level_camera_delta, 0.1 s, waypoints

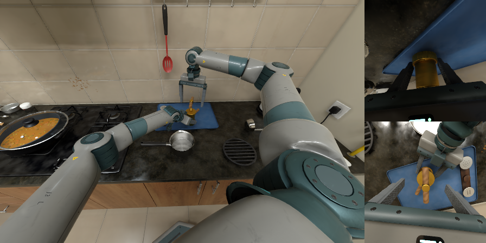R 58 427 625, 0 100 0, -93 0 36, 120. L 55 574 623, 45 68 58, -79 0 61, 71. Head -33 43. Camera 604, 0 69 73, 100 0 0

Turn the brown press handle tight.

R501500500500501500500 L501500500500500500490 E504500
